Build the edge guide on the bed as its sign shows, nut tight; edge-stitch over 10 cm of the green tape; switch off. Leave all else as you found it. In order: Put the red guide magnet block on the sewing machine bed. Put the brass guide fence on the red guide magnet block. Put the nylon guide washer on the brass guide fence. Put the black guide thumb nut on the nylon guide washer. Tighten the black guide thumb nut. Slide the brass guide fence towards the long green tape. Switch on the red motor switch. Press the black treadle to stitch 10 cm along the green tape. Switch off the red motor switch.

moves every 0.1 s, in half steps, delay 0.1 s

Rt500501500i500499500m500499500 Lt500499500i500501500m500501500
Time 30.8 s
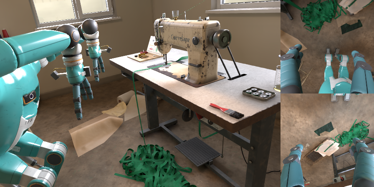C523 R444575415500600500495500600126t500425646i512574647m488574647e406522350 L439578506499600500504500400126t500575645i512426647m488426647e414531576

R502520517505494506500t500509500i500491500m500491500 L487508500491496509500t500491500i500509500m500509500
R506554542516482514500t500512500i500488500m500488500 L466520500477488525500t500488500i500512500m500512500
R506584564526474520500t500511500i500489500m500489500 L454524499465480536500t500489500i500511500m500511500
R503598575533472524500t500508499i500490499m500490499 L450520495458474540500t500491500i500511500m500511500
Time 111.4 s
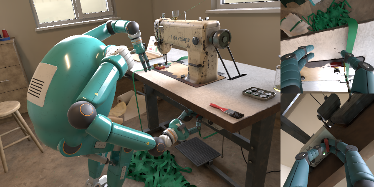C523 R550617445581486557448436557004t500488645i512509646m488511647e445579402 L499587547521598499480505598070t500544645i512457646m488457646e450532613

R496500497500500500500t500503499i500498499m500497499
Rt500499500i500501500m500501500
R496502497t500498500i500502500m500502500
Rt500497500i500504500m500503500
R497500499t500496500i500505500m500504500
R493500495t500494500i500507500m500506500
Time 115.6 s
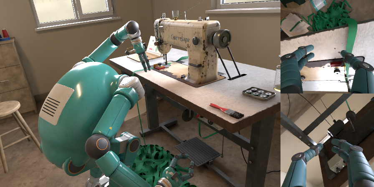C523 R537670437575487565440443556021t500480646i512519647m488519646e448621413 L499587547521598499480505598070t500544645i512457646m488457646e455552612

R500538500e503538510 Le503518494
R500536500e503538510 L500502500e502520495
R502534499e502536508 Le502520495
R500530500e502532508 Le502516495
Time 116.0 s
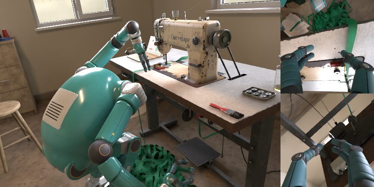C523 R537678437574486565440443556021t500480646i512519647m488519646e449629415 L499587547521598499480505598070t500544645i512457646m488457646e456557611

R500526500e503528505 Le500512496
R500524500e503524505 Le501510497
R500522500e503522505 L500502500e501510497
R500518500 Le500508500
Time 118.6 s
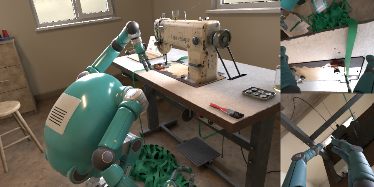C523 R537687437575486565440443556021t500480646i512519647m488519646e449639417 L499587547521598499480505598126t500601627i512398629m488398629e457561609

R511514530494502510500t500505500 L500514500499500498500t500488510i500513508m500513509
R523526558490504521500t500505500i500495500m500496500 L501522502t500499501i500501500m500501501
R534540586485506532500t500505500i500495500m500496500 L501524502t500494503i500504502m500505502
R541548605482506539500t500505500i500495500m500496500 L502524499500498500500t500497503m500501500
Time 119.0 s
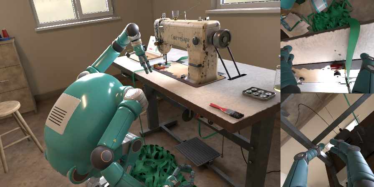C523 R541692446577498564448440560011t500486646i512514647m488515646e448637417 L499590548522598499480505598126t500594633i512407635m488406635e457562611

R544550615479506542500t500505500i500495500m500496500 L501518497t500496504
R546554618480508544500t500505500i500495500m500496500 L502512495t500498502i500504502m500503502
R547554617478508545500t500505500i500495500m500496500 L503508494
R544554615481508541500t500504500i500495500m500496500 L503504494m500503502
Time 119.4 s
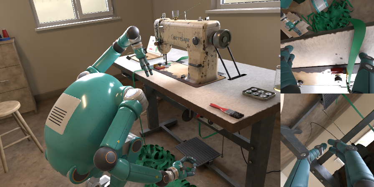C523 R551704470575530558471436571001t500492646i512508647m488511646e452638416 L499594547522598499479505598126t500590636i512411637m488410636e458564611

R542556616485508537500m500495500 L503502494i500501501
R538558617491510530500m500495500 L505502493t500498501
R534558618495510525500t500503499i500497499m500499500 L504502491
R532558618498512522500t500506498i500495498m500498499 L504500491
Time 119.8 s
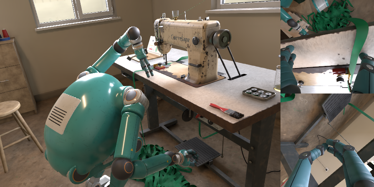C523 R560716496569552551491437577000t500494646i512505647m488506647e466654419 L500594545522598499479505598126t500590636i512412637m488412638e459564610

R532558618499512521500t500507497i500494498m500497498 L504500491
R532558618501512520500t500504498i500496498m500498499 L503500494t500498501
R532558618501512520500t500501499i500498499m500500499 L504500495t500498502
R537556618501512520500m500501500
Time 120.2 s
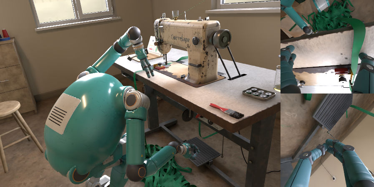C523 R566729521564562545507437577000t500496645i512504647m488505646e477678438 L501594544522598499479505598126t500589636i512412638m488412638e460564608

R544554615503514519500t500502499m500499500
R558550607507516517500t500503499i500497499 L499502498
R576544594510518515500 Lt500498501
R593540587514520513500t500502499i500498499 L500502500
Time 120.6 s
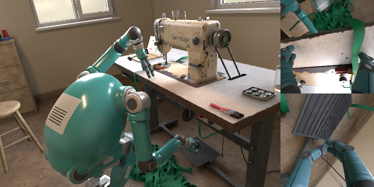C523 R577740545560568541523436573000t500496645i512504647m488506646e488692465 L501594543522598500479505598126t500589637i512412638m488412638e460564608

R603538582518520513500m500499499
R605536576517520511500
R599534570517520511500
R581536557514518509500i500497499
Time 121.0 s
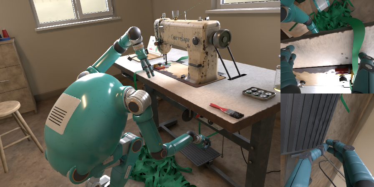C523 R598749563559569541539431560000t500495645i512504647m488506646e506693488 L501594543522598500479505598126t500589637i512412638m488412638e460564608

R555536537507512505500t500503499
R530532518504506503500
R511522503
R503512496t500502499m500499500
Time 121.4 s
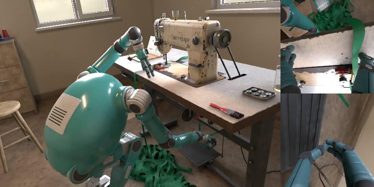C523 R608756570560569540546429553000t500496645i512504647m488506646e518688504 L501594543522598500479505598126t500589637i512412638m488412638e460564608

R502504499i500498499
hold
R500500500
hold
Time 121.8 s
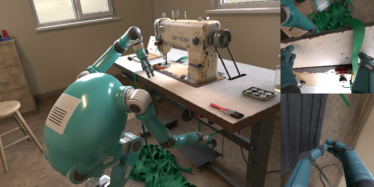C523 R608757570560569540546429553000t500496645i512504647m488506646e519687505 L501594543522598500479505598126t500589637i512412638m488412638e460564608

R500504500
R500508500 Lt500498500
R500510500
R500512500
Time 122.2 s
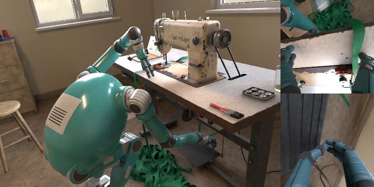C523 R608758570560569540546429553000t500496645i512504647m488506646e519687505 L501594543522598500479505598126t500589636i512412638m488412638e460564608

R500512500
R499512498
R500510500
R500512500 Lt500499502
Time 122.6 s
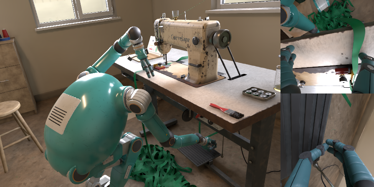C523 R608760570560569540546429553000t500496645i512504647m488506646e520687506 L501594543522598500479505598126t500589636i512412638m488412638e460564608

R500512500
R500512500
R500514500t500503499i500496499
R500500500t500506497i500493497m500495498 L500500500500500500500
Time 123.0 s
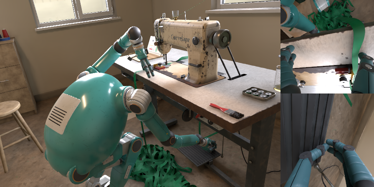C523 R609762570560569540546429553000t500497644i512505647m488506646e521686507 L501594543522598500479505598126t500589637i512412638m488412638e460564608

Rt500507496i500492496m500494497
Rt500506497i500493497
Rt500507497i500493497
Rt500508496i500492497m500494498
